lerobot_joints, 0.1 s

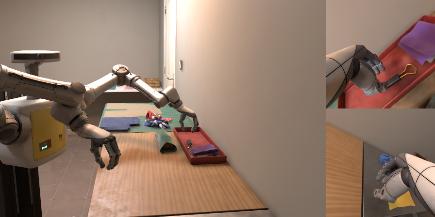R joints 136 81 -123 127 -109 52 -100, 536 -231 183, 17 0 -99, 99 0 17, 22, tips 15 32 134, 25 69 135, 7 70 135, -12 70 132. L joints 105 97 -121 109 68 -41 60, 627 553 93, 0 0 -100, -96 -27 0, 30, tips 15 -28 134, 25 -74 135, 6 -73 135, -11 -74 131. Torso joints 557. Base. Camera 997 -1060 571, -30 93 -21, 95 31 1
{"right_j1.pos": 136.4, "right_j2.pos": 81.0, "right_j3.pos": -123.5, "right_j4.pos": 127.4, "right_j5.pos": -108.6, "right_j6.pos": 52.3, "right_j7.pos": -100.4, "right_grip.pos": 21, "right_thumb_x.pos": 15.4, "right_thumb_y.pos": 31.5, "right_thumb_z.pos": 134.0, "right_index_x.pos": 24.7, "right_index_y.pos": 69.4, "right_index_z.pos": 134.9, "right_middle_x.pos": 6.5, "right_middle_y.pos": 69.9, "right_middle_z.pos": 135.4, "right_ring_x.pos": -11.6, "right_ring_y.pos": 69.7, "right_ring_z.pos": 131.6, "left_j1.pos": 104.9, "left_j2.pos": 97.1, "left_j3.pos": -120.8, "left_j4.pos": 108.6, "left_j5.pos": 68.5, "left_j6.pos": -41.3, "left_j7.pos": 60.5, "left_grip.pos": 29, "left_thumb_x.pos": 14.8, "left_thumb_y.pos": -27.7, "left_thumb_z.pos": 133.7, "left_index_x.pos": 24.7, "left_index_y.pos": -73.8, "left_index_z.pos": 135.1, "left_middle_x.pos": 6.4, "left_middle_y.pos": -73.4, "left_middle_z.pos": 135.0, "left_ring_x.pos": -11.4, "left_ring_y.pos": -74.5, "left_ring_z.pos": 131.4, "t1.pos": 557.4, "forward.pos": 0.0, "left.pos": 0.0, "turn_left.pos": 0.0}

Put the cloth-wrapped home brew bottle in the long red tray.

{"right_j1.pos": 136.4, "right_j2.pos": 81.0, "right_j3.pos": -123.5, "right_j4.pos": 127.4, "right_j5.pos": -108.6, "right_j6.pos": 52.3, "right_j7.pos": -100.3, "right_grip.pos": 21, "right_thumb_x.pos": 15.0, "right_thumb_y.pos": 31.2, "right_thumb_z.pos": 134.0, "right_index_x.pos": 24.8, "right_index_y.pos": 69.5, "right_index_z.pos": 134.8, "right_middle_x.pos": 6.6, "right_middle_y.pos": 69.9, "right_middle_z.pos": 135.5, "right_ring_x.pos": -11.6, "right_ring_y.pos": 69.8, "right_ring_z.pos": 131.6, "left_j1.pos": 105.1, "left_j2.pos": 97.3, "left_j3.pos": -120.8, "left_j4.pos": 109.0, "left_j5.pos": 68.5, "left_j6.pos": -41.6, "left_j7.pos": 60.5, "left_grip.pos": 30, "left_thumb_x.pos": 14.8, "left_thumb_y.pos": -26.2, "left_thumb_z.pos": 133.7, "left_index_x.pos": 24.7, "left_index_y.pos": -75.3, "left_index_z.pos": 135.1, "left_middle_x.pos": 6.4, "left_middle_y.pos": -75.0, "left_middle_z.pos": 135.0, "left_ring_x.pos": -11.4, "left_ring_y.pos": -76.0, "left_ring_z.pos": 131.4, "t1.pos": 557.5, "forward.pos": -0.1, "left.pos": -0.1, "turn_left.pos": 0.0}
